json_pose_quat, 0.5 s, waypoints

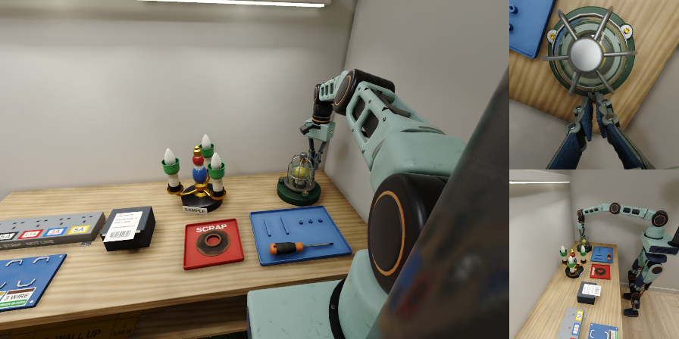R 712 -177 109, 0 0 -100, 74 67 0, 7. Base. Camera -87 187 580, 85 -13 -51, -14 -99 2
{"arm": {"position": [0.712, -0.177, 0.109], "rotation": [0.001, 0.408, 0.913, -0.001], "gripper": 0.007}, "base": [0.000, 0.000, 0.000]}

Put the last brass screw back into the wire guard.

{"arm": {"position": [0.712, -0.178, 0.096], "rotation": [0.002, 0.408, 0.913, -0.002], "gripper": 0.000}}
